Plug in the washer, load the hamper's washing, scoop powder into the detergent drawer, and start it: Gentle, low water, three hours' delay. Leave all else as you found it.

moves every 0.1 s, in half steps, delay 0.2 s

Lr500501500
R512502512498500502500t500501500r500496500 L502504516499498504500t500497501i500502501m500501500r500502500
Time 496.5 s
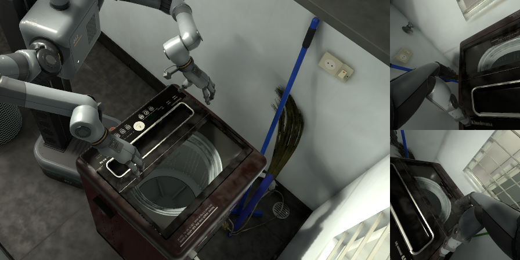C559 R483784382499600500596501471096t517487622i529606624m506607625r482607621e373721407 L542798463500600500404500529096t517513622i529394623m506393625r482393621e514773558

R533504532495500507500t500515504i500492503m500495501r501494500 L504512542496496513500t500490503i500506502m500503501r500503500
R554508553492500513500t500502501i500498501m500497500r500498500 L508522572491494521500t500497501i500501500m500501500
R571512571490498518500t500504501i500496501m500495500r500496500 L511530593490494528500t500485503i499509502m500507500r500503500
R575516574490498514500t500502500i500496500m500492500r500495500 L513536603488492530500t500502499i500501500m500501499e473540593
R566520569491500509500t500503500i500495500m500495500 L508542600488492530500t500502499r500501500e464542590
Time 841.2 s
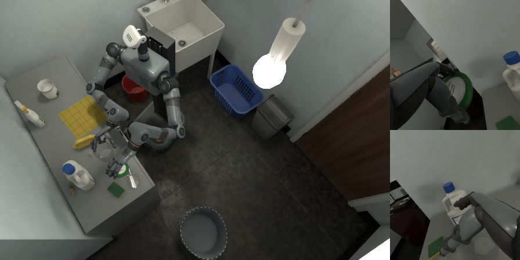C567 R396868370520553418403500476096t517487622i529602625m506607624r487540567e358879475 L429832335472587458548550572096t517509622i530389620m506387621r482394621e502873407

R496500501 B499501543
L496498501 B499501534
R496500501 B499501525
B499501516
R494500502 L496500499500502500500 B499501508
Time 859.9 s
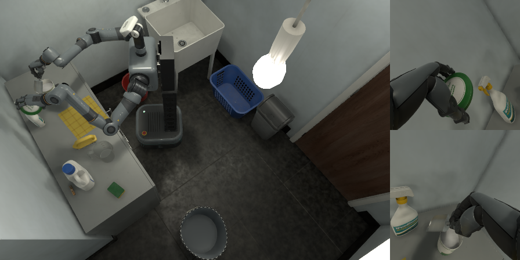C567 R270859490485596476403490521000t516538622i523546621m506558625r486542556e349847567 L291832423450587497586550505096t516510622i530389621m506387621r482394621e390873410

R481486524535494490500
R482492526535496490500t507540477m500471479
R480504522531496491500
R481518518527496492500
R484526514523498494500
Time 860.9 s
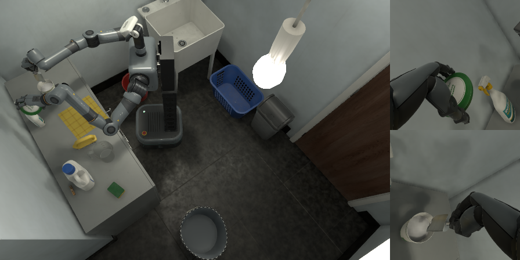C567 R262862502502597522401499511000t516538622i523546620m506558625r486542556e353835548 L291832423450587497586550505096t516510622i530389621m506387621r482394621e390873410

R499518504503498501500
R497540510503496501500
R497558510
R498564507
R501564502e495526515
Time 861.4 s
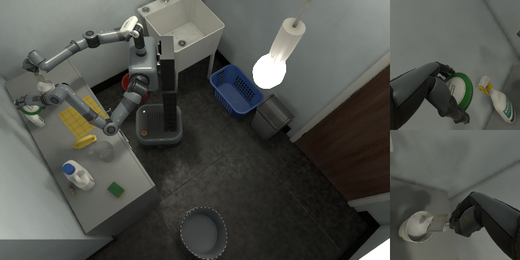C567 R262867503501597524400498509000t516538622i523546620m506558625r486542556e351839551 L291832423450587497586550505096t516510622i530389621m506387621r482394621e390873410

R502558499e497526510
R500548500e499522504
R500536500
R500520500
hold
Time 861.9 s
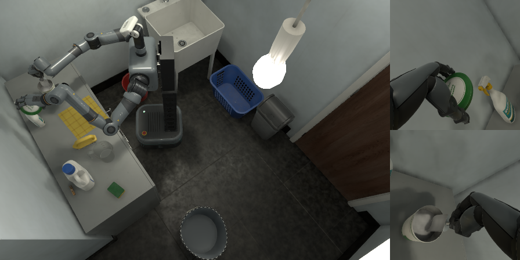C567 R262882504501597524400499509000t516538622i523546620m506558625r486542556e351846554 L291832423450587497586550505096t516510622i530389621m506387621r482394621e390873410

hold
hold
R503516501m500470478
R503534501
R500540500
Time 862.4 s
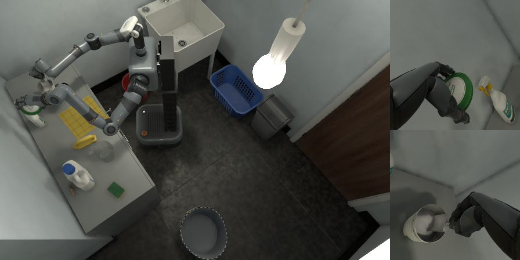C567 R262885504501597524400498509000t516538623i523546620m506558625r486542556e351847554 L291832423450587497586550505096t516510622i530389621m506387621r482394621e390873410

R499536498
R501528497
R501522497
R501514497496500499500
R501508496489500500500
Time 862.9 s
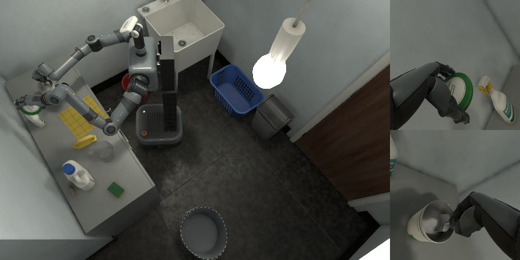C567 R262894503501597524400498509000t516538623i523546620m506558624r486542556e352851553 L291832423450587497586550505096t516510622i530389621m506387621r482394621e390873410

R499504496485500499500
R500502500480500499500
R501500502478500499500
R499496504477500500500
R499496509474500499500
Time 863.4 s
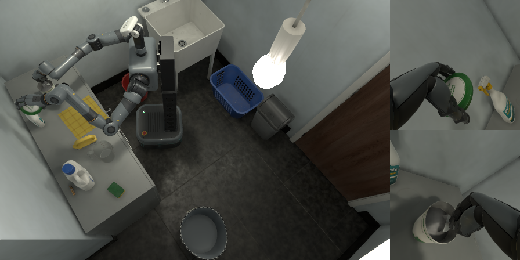C567 R262895502501600510400500510000t517538623i523546620m506557624r486542556e351854560 L291832423450587497586550505096t516510622i530389621m506387621r482394621e390873410

R498496513471500498500
R499492520472500499500
R500490523472500499500e501514555
R499486526471500498500
R499482528471500498500
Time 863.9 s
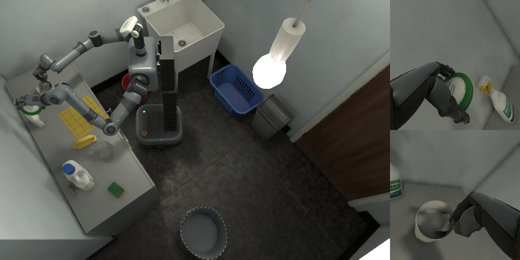C567 R262893505502599485400503509000t517538623i523546620m506557624r486542556e351858573 L291832423450587497586550505096t516510622i530389621m506387621r482394621e390873410

R499478528472500499500
R500474530472500499500
R499472532470500498500
R498470535468498499500t507540476
R498464537468498499500
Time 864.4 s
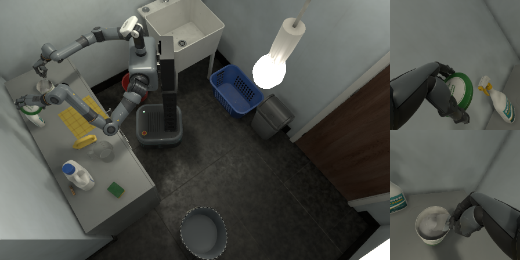C567 R262887512503591459401507508000t517538623i523546620m506557624r486542556e354863586 L291832423450587497586550505096t516510622i530389621m506387621r482394621e390873410

R500456534468500499500
R500450534465500498500
R499450532463500498500
R501466525463500498500
R499488515463500498500e518524521
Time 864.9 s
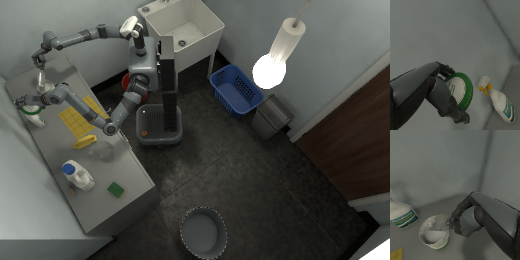C567 R261875520504574433401510505000t517538623i523546620m506557624r486542556e358866596 L291832423450587497586550505096t516510622i530389621m506387621r482394621e390873410

R499504504461500497500
R500508500461500499500
R501514497463500498500
R501514496463500498500
R500514494463500498500
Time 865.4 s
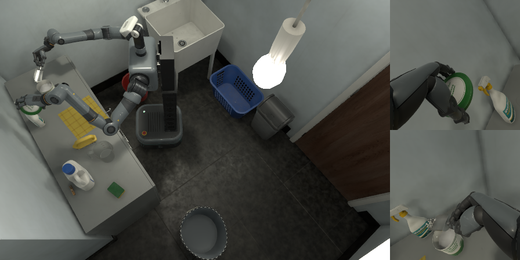C567 R261874521505547412401512501000t517537623i523546620m506557624r486542556e363875599 L291832423450587497586550505096t516510622i530389621m506387621r482394621e390873410

R502512493466500500500
R502510493472500499500
R500506494476500498500
R501502496
R502502499496500499500
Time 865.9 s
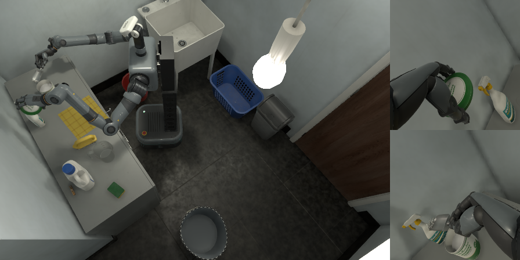C567 R261876519505519402401513497000t517537623i523546620m506557624r486542556e367883596 L291832423450587497586550505096t516510622i530389621m506387621r482394621e390873410

hold
hold
hold
hold
hold
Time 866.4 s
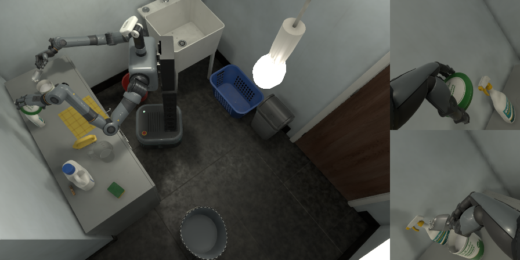C567 R261876518505517402401513497000t517537623i523546620m506557624r486542556e367884595 L291832423450587497586550505096t516510622i530389621m506387621r482394621e390873410

hold
hold
hold
hold
hold
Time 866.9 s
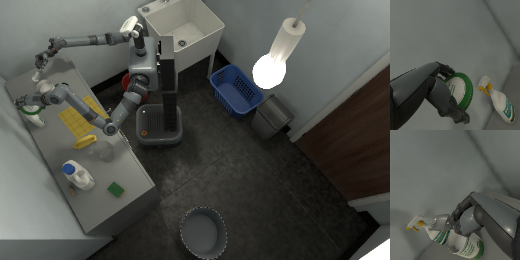C567 R261876518505518402401513497000t517537623i523546620m506557624r486542556e367884595 L291832423450587497586550505096t516510622i530389621m506387621r482394621e390873410

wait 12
Lt498493501
hold
hold
hold
hold
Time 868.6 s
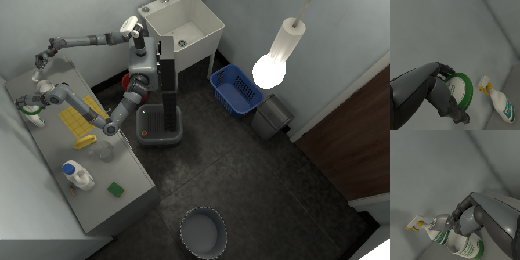C567 R261876518505518402401513497000t517537623i523546620m506557624r486542556e367884595 L291832423450587497586550505096t515510622i530389621m506387621r482394621e390873410

hold
hold
hold
hold
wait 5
R498500501 L501500504
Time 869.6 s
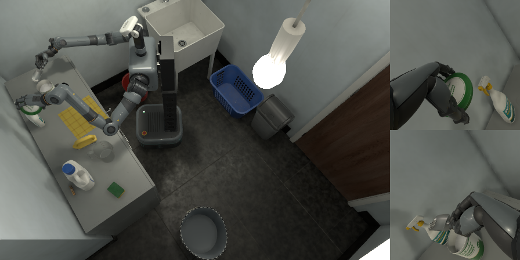C567 R261876518505518402401513497000t517537623i523546620m506557624r486542556e367884595 L291832423450587497586550505096t515510622i530389621m506387621r482394621e390873410

R495500504500504500500 L497508520501502496500
R488502509501510502500 L493516539500504494500
R478508516501518502500 L488524562498506490500
R470510524501524502500 L486530579500508487500t500493501
R463512528501530502500 L485534588501508485500
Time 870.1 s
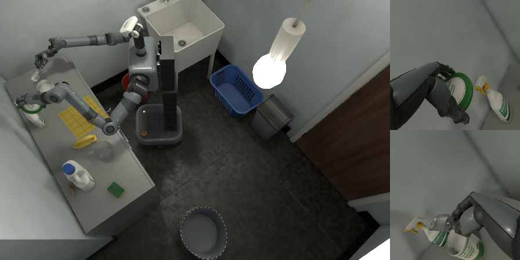C567 R259876520500518402401513502000t517537623i523546620m506557624r486542556e368885595 L290835429453588498588547504096t515510622i530389621m506387621r482394621e388873412

R458516530503536503500 L484536591501508485500
R456524531503538503500 L483538593500510483500
R459536528501538504500 L483538593500510483500
R467558520501536504500 L483538593501510485500
R475578513501530504500 L482538592501508485500
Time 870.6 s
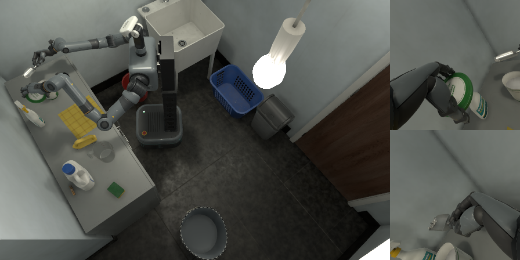C567 R248881528471520406406510532000t517537623i523546620m506557624r486542556e370890589 L286845453466594501594534496096t516510622i530389621m506387621r482394621e379872420

R486582507501524502500 L479542588499508485500
R492570503501518502500 L473548584499508485500
R496556501501512502500 L467554578502508487500
R497538499500508500500 L459560570502508489500
R500520500 L453564564501508491500
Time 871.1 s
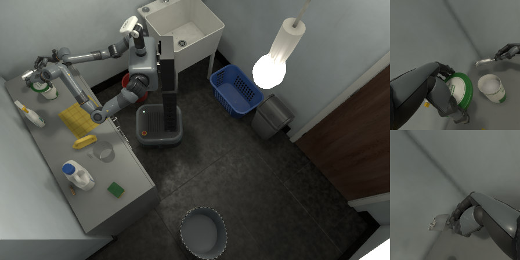C567 R242900531451520415415507552000t517537623i523546620m506557624r486542556e375898574 L280857477481598503597520489096t516510622i530389621m506387621r482394621e370870433

R500506500500502500500 L452566560499506492500
L452570556499506492500
L456572550501504491500
L467570538501504496500
L477566525501502497500
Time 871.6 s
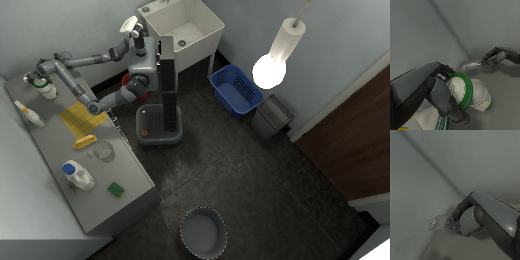C567 R242904531448521417416507554000t517537623i523546620m506557624r486542556e375898571 L268875494491600504598510482096t516509622i530389621m506387621r482394621e365869446

L488556513
L494542506500500500500
L498524501
L500508500
hold
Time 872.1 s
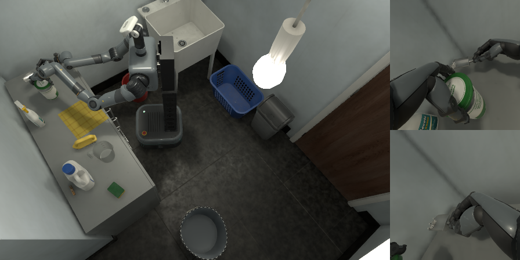C567 R242904531448521417416507554000t517537623i523546620m506557624r486542556e375898571 L263890499494600504598507481096t516509622i530389621m506387621r482394621e365872451

hold
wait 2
L500496500
hold
L502498499
hold
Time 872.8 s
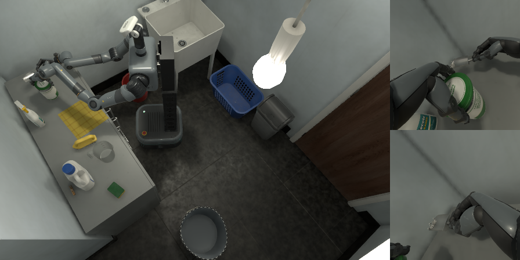C567 R242904531448521417416507554000t517537623i523546620m506557624r486542556e375898571 L263890499494600504598507481096t516509622i530389621m506387621r482394621e365872451

hold
L497506497501500502500
L494514496
L496518495499500503500
L499516498
L502514499
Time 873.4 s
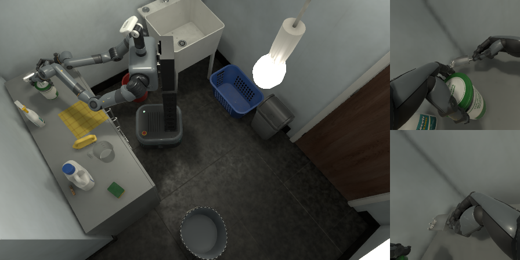C567 R242904531448521417416507554000t517537623i523546620m506557624r486542556e375898571 L262892498493600504598508481096t516509622i530389621m506387621r482394621e366873450

L501510502
hold
hold
hold
L500502500
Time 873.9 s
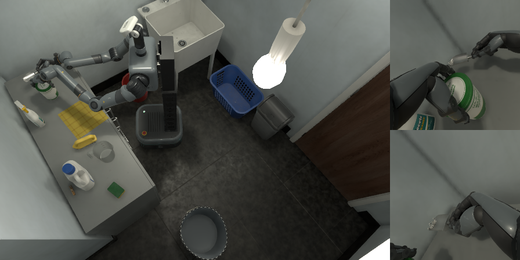C567 R242904531448521417416507554000t517537623i523546620m506557624r486542556e375898571 L262894498492600504598509481096t516509622i530389621m506387621r482394621e366874450

L501506502
L501508502
L500508500
L500508500
L502508499
L502508499
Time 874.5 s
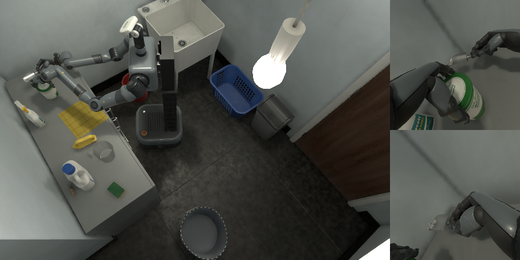C567 R242904531448521417416507554000t517537623i523546620m506557624r486542556e375898571 L262896498492600504598509481096t516509622i530389621m506387621r482394621e367874451

L500508500t498493501
L500506500
L500508500
hold
hold
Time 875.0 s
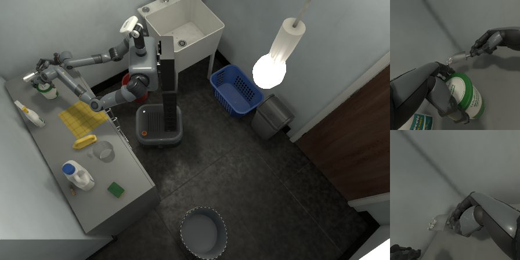C567 R242903531448520417416507554000t517537623i523546620m506557624r486542556e375898571 L262897498492600504598509481096t516510622i530389621m506387621r482394621e367875451

L499510498t499483502i499513504m500507502r501507502
L499512498t499471502i499520505m500510502r501509502
L499514498t500470502i499520505
L499518498t500463503i498527507m500518503r501510503
L499520498t501462503i498527507
L499522498i498527507
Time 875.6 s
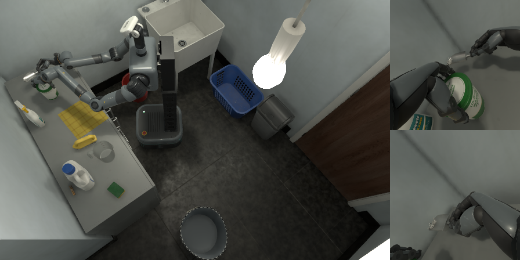C567 R242903531448520417416507554000t517537623i523546620m506557624r486542556e375898571 L262897499491600504598509481096t515509622i530390621m506387621r482394621e367875451

L501524497
L501526497
Lt503459504m500516503
hold
hold
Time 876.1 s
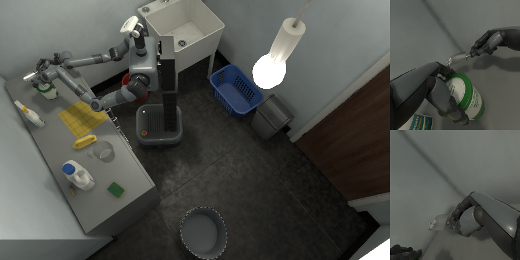C567 R242903531448520417416507554000t517537623i523546620m506557624r486542556e375898571 L262897499490599504598510481096t514511622i529390622m506388622r482394622e367875451

L499520496i498529507m500520503r500504501
L499514496
L501510497
L501504497
L501502497
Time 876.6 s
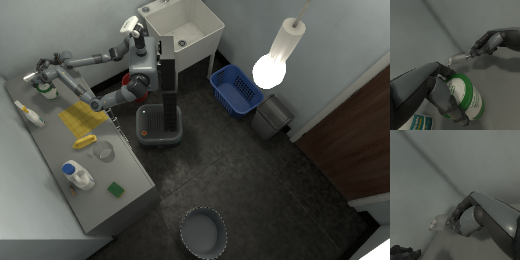C567 R242903531448520417416507554000t517537623i523546620m506557624r486542556e375898571 L262897499491600504598510481096t514512622i529391622m506389623r482394622e367875451

L501498497
L501494497i498526506m500518502e496490495
L499492498
L500490500
L500490500
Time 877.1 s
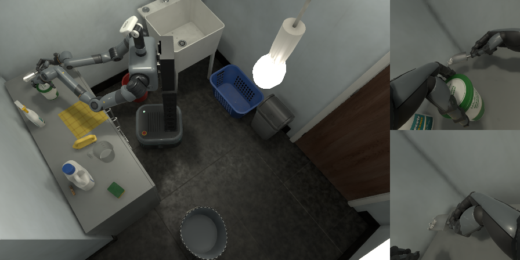C567 R242904531448521417416507554000t517537623i523546620m506557624r486542556e375898571 L262896498492600504598509481096t514513622i529393623m506390623r482395622e367874450

hold
hold
L502498499i499522505r500505501
Lt502466501i499516501m500521501
Lt502470501i499515501m500519501r500505501
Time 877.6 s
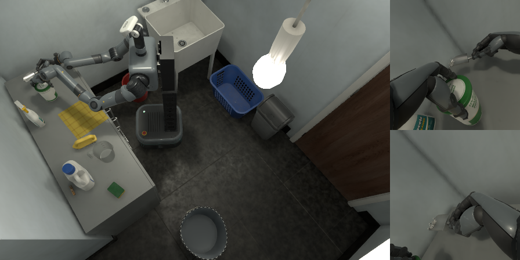C567 R242903531448520417416507554000t517537623i523546620m506557624r486542556e375898571 L262894498491600504598509481088t515502625i528405627m506390624r482393621e366873450

L500506494504500499500t502476502i499511501m500517501r500504501
L502504489508500499500t501480502i500508501m500516501r500503501
L502510482513500500500i500506500m500509501r500501500
L500512481515500499500t501496500i500504499m500506500
L500512483512500498500t501497500i500503499m500505500
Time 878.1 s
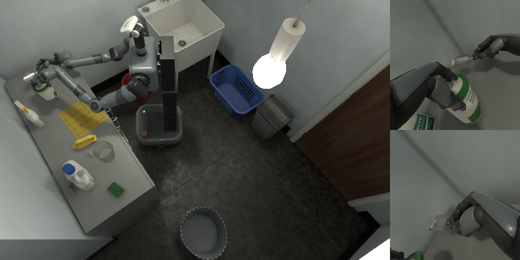C567 R242903531448520417416507554000t517537623i523546620m506557624r486542556e375898571 L262893497490599509598512482065t516488627i527411627m506402625r482397622e367875448

L500514483512498498500m500505500
L502514487t501497499i500502500m500506500
L501514491505500496500
hold
Lt500496499i500503499m500507500
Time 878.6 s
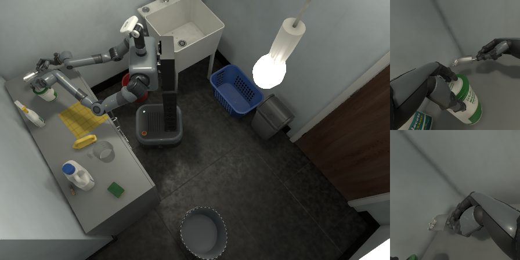C567 R242903531448520417416507554000t517537623i523546620m506557624r486542556e375898571 L262893494489598518597514483064t517489626i527413626m506403624r482397622e370877445

hold
Lt500495499i500504499m500508500
L501512497501500496500t500494499i500504500m500508501
L501502497t500499500i500501500m500506501r500502500
L501494497t500506500i500497500m500505501r501507500
L500490500t500516499i501488499m500498500r500503499
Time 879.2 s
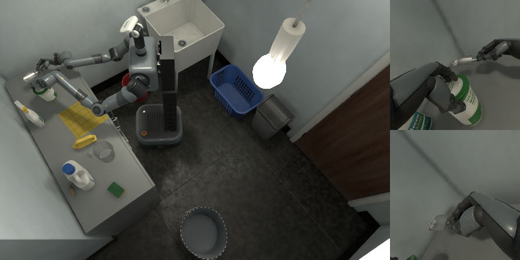C567 R242903531448520417416507554000t517537623i523546620m506557624r486542556e375898571 L262893493489598519597515482063t517488625i527414625m506404624r482397622e370878444

L500490500t500511499i501493500m500501500r501507499
L503492501t500513498i501492500m500495500r500499499
Lt500514497i501494500m500491500r499493500
L500498500t500515496i501486497m500485499r499488499
Lt500514494i502484493m500483495r498484495
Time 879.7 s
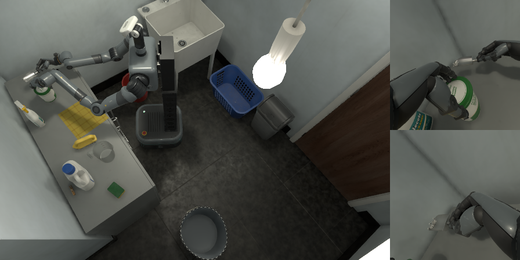C567 R242904531448520417416507554000t517537623i523546620m506557624r486542556e375898571 L263891493490598519598513483090t517508623i528402625m506401625r483401621e369876444

Lt500515493i502482490m500483491r498483491
Lt500515491i502482488m500486490r498483489
Lt500511491m500488491r499488491
Lt500508493
Li500498498
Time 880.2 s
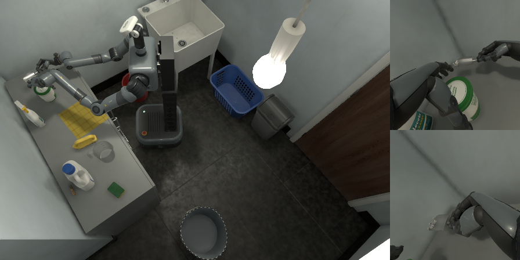C567 R242904531448521417416507554000t517537623i523546620m506557624r486542556e375898571 L262891493491598519598513483096t518522617i531376612m506376614r480376610e369876445

Lr500499499
hold
hold
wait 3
L500480500
L500458500t500497502i500503502m500503502r500502502
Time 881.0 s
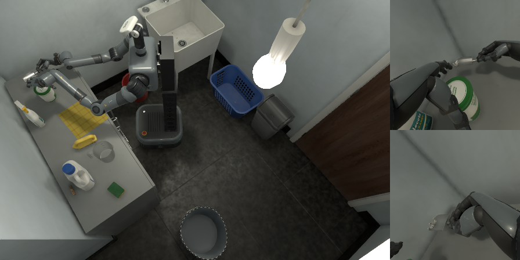C567 R242904531448521417416507554000t517537623i523546620m506557624r486542556e375898571 L262891493491598519598513483096t517534609i531374610m506373611r480373607e369876445

L500438500t500496503m500501501r500504503
R503498501 L505428502501498502500t500487508i500508504m500504502r501506505
R507490508500498500500 L522430513497494510500t500499503i500504503m500504503r500503503
R514480516500496500500 L539440526491490516500t500498503i500502503m500505504r500504503
R525466523498492501500 L555440533489488517500i500501502r501505504
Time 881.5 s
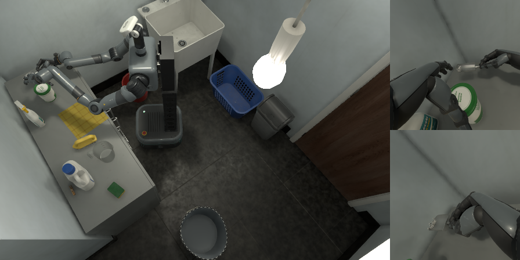C567 R242903531449521417416507554000t517537623i523546620m506557624r486542556e376899573 L264876494487598518598516484096t517525615i531380613m506377613r480378612e367872444

R536454529497490499500 L564430534491486516500t500495502i500504503m500504504r501505504
R548442534501490496500e522504577 L565424527492488513500t500492503i499506504m500505503r501505503
R557430533502492493500e524502572 L565422521493490509500t500492504i499508505m500507505r501506503
R561424527501496491500e525502557 L564420513496494506500t500494502i499505503r501506503
R563422522501500491500 L564420507499496504500t500494503i499505503m500507504e492478495
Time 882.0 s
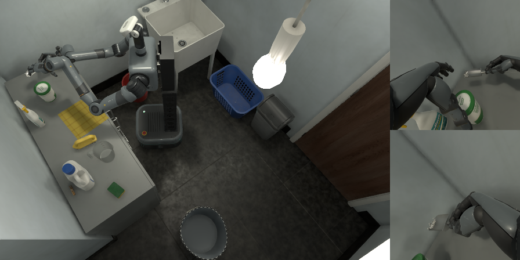C567 R251892538454521414413509548000t517537623i523546620m506557624r486542556e381900589 L278859501473596509596528493096t517521618i530384618m506383619r481385616e367872443

R566424517504504492500 L566420500504500505500i500504503m500506503r500504502e493478492
R570426511504508492500 L566422493506506504500i499506504m500506503r500503502
R573428501504514494500 L567424486508512504500t500495502i499506503m500505502r500503502
R576432494505518496500 L565424479510516503500t500495502i499507503m500505501r501505501
R581440483504524499500 L562426467511518502500m500505500
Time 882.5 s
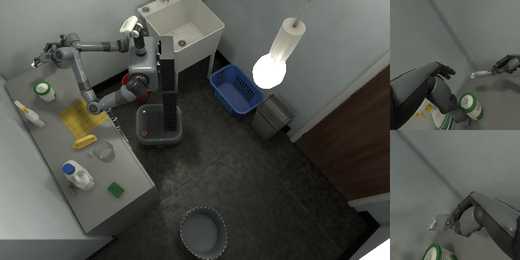C567 R269872543453527416416515552000t517537623i523546620m506557624r486542556e387903595 L295838502468594511594533493096t517514622i529393623m506392624r482392620e366868441

R585448478503528501500e517520470 L559430457514522503500t500495501i500505501m500506500r501506500
R584462474501530504500e521520469 L554438444515526505500t500495501i500504500r501506500
R578478474501528508500e527522469 L545446437518528508500t500494500i500504499m500505500r501508500e521502452
R565490479500524511500e530522472 L534460436517526513500t500495500i500504498m500504500e528514449
R551500483499520509500e530518478 L521476439516526515500t499494500i500504498m500507500r501506500
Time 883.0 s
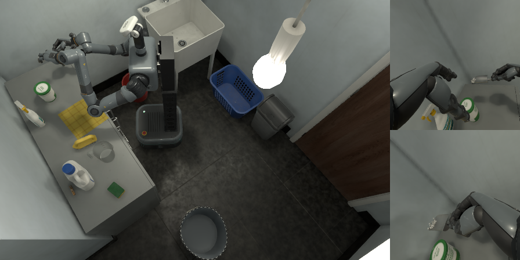C567 R290859539435529430430512571000t517537623i523546620m506557624r486542556e393908588 L311820491467590529590539479086t517505624i528405627m506400625r483401621e368868435

R538502488499514509500e527514486 L502500452516522520500i500501499m500505500r501506500
R525504493498510507500e523510492 L485518465516514526500t500493500i500504500m500506500r501506500
R514504497499506504500 L469534479512504528500t500496500i500505500m500505500r501506500
L459540492510496528500t500495500m500507500r501506500
L457538509508490523500t500496500i500505500r500505500
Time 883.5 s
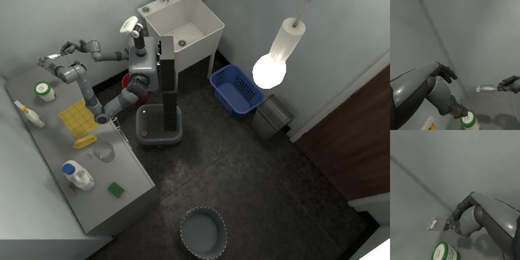C567 R301859536423523441441508580000t517537623i523546620m506557624r486542556e399911584 L313818478458577548575559471070t517496624i527410625m506409625r484411621e378882431

L463528520504488518500i500505500m500505500r500505500
L478514516502492510500t500497500i500505500m500504500
Lt500496500
Lt500499500i500501500m500501500
Lt500488499i499507499m500504499
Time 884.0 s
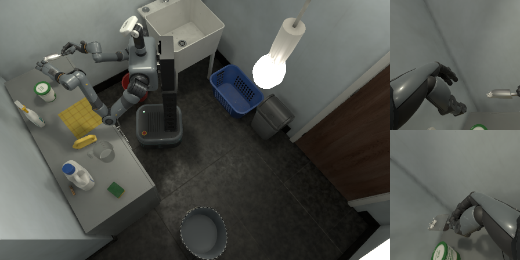C567 R301859536423523441441507580000t517537623i523546620m506557624r486542556e399911584 L303824481443567548566572479057t517491624i527418625m506417625r484418621e383890435

Lt500499500i500501500m500501500
L501500502t500501500i500498500
Lt500504500
L501502502
hold
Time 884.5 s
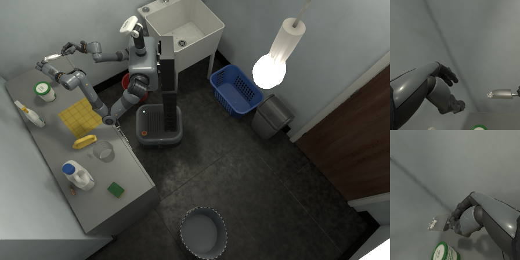C567 R301859536423523441441507580000t517537623i523546620m506557624r486542556e399911584 L304824481443567548567572479052t517488624i527419625m506419625r484418621e383890435

hold
hold
R500494500 L500494500
R500480500e497482499 L500480500e499482503
R500466500e500464500 L502466499e501468504
R502458499e503456501 L503460501e503460501
